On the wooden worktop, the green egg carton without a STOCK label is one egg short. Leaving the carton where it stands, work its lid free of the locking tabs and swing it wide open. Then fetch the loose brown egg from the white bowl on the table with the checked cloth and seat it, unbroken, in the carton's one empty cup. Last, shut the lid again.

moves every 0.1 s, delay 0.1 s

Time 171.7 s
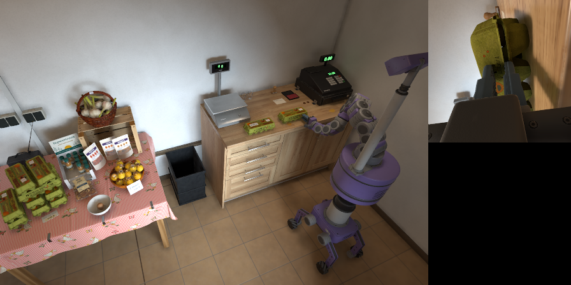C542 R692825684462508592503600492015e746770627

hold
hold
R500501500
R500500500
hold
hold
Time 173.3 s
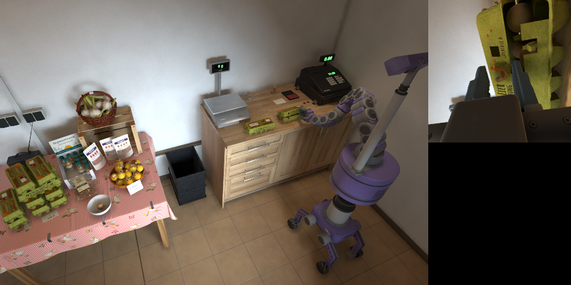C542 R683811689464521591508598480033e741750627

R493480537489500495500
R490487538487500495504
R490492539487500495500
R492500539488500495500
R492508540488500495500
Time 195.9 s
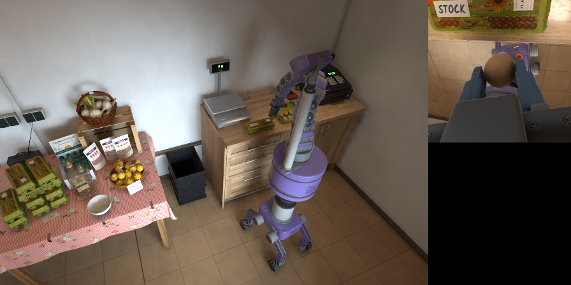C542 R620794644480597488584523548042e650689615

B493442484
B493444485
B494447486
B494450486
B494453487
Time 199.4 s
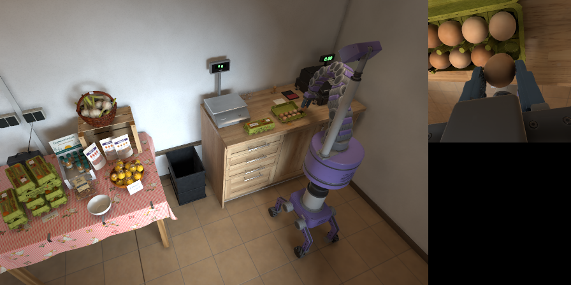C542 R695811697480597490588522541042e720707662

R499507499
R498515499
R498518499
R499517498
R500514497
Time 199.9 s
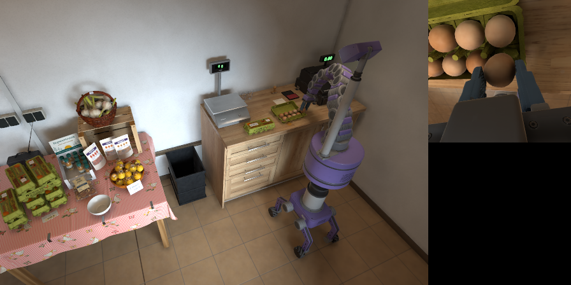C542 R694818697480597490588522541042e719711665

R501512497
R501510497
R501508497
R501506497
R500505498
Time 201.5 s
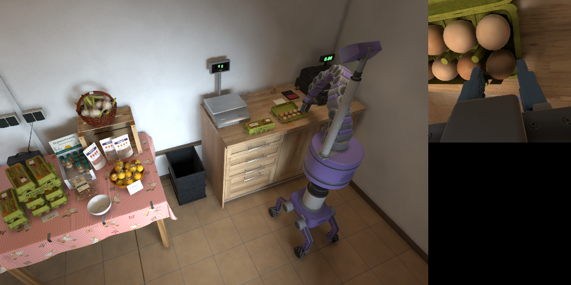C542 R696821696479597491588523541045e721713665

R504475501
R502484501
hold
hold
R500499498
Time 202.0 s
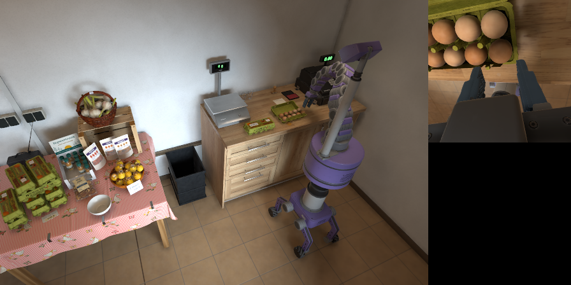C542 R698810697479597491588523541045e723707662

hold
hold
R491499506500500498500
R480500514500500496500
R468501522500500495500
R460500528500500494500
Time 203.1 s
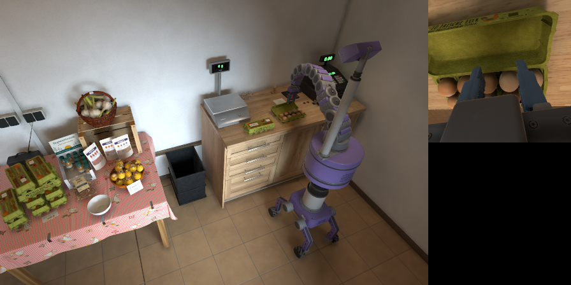C542 R669812720497599488591508542045e685718676

R473505519500500496500e475530516
R480506515500500497500e483532514
R483507513500500497500e486537513
R486519510e490541511
R491530507500500499500
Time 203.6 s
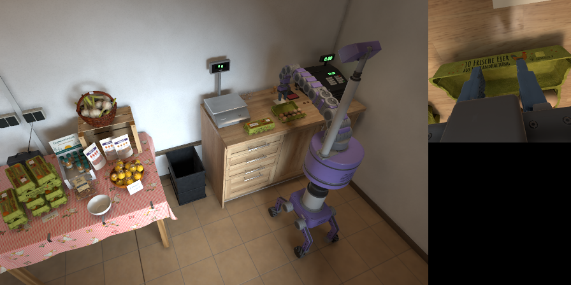C542 R654816730505599487591501542045e670734684

R497533503
R501533498
R502525498501500500500
R502520498
R501511498
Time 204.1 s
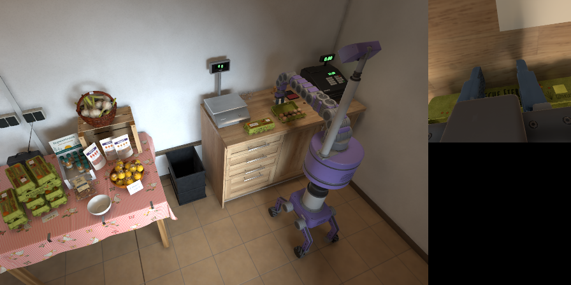C542 R652833731506599487591500542045e667750687

hold
hold
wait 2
R502498500
hold
hold
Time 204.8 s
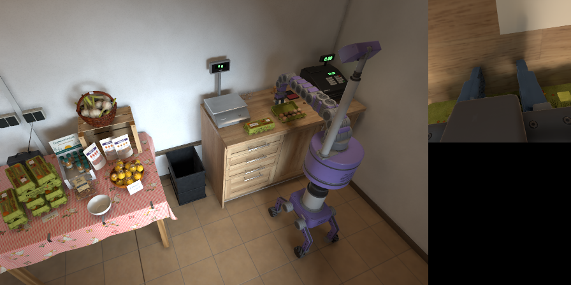C542 R653835731506599488591500542045e667751687

hold
R501499497
R503499494
R503498493
R503497492
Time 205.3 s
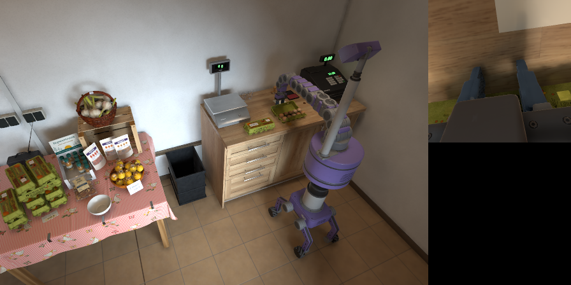C542 R653835730506599488591500542045e668749687

R502491495
R502486497
R502482497
R502478496
R503472494
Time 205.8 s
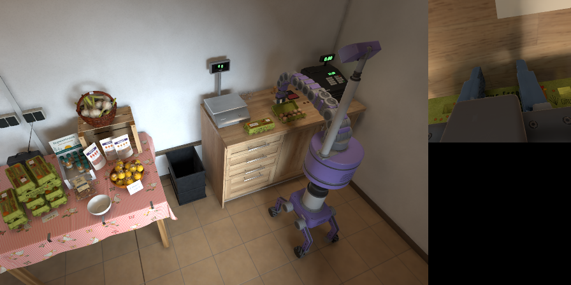C542 R654830728506599488591500542045e668742685

R505468491
R507469487502500501500
R508471483504500502500
R510473479506500503500
R511478476507500503500
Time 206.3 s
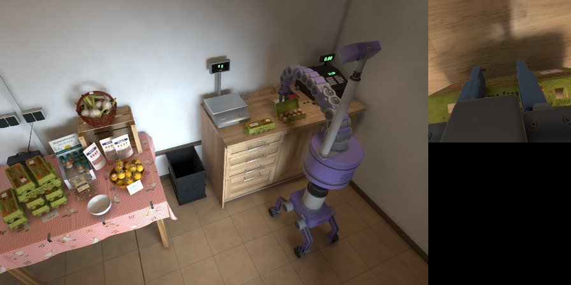C542 R657815722504600491591500542045e671723679

R513481474506500503500
R514486470506500503500
R516490466506500503500
R517497463505500503500
R517504465505500503500
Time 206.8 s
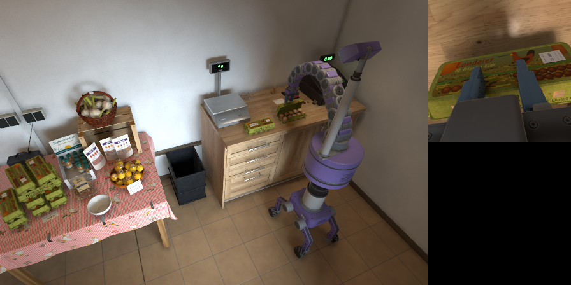C542 R664806707498600504591500542045e679702662

R514509471505500502500
R512513475504500502500
R509513481
R507513485
R505512490
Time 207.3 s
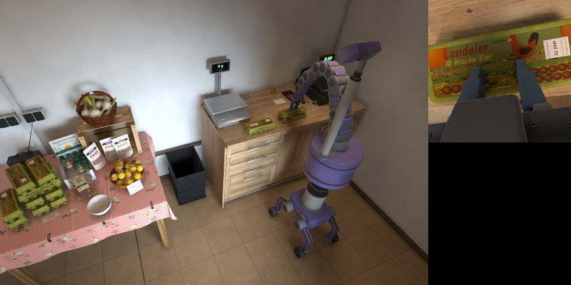C542 R671812691494599513591500542045e686699653

R504510492
R503508493
R502507495
R502504497
hold
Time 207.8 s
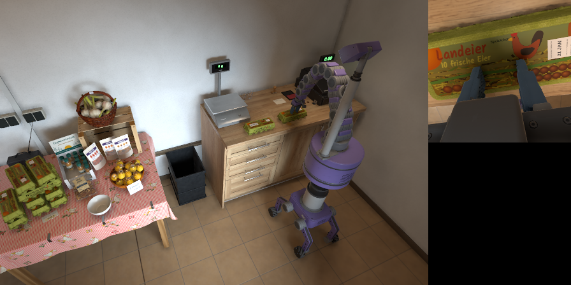C542 R673818688494599512591500542045e686702653

hold
R501488499
R501474498500500500540
R505460491499500499540
R509453481496500498540
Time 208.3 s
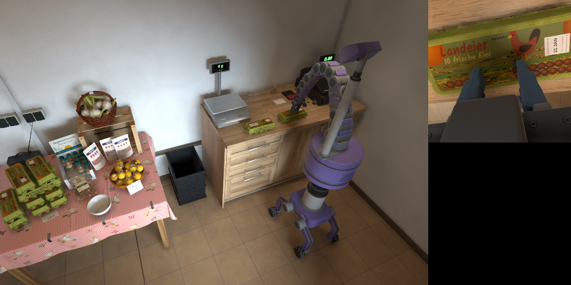C542 R673813687494599512591500542049e687699651

R512453474494500497536
R514460470492500497500
R513470474493500497500
R509479482495500498500
R504488491497500499500
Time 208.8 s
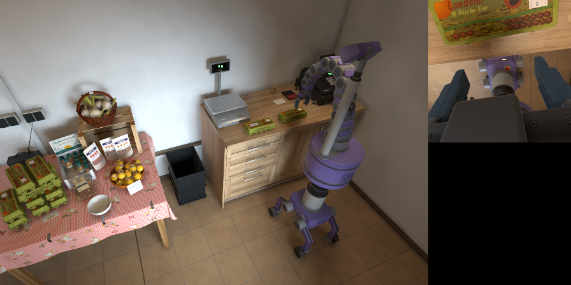C542 R679792674499600503591500542093e692682636

hold
R501499499
hold
hold
hold
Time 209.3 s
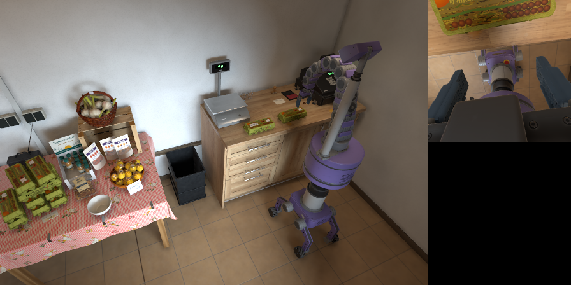C542 R680789672500600500591500542094e692681635

hold
hold
hold
hold
hold
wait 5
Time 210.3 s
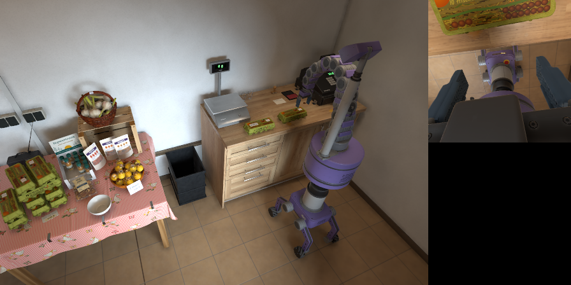C542 R680789672500600500591500542094e692681635

done
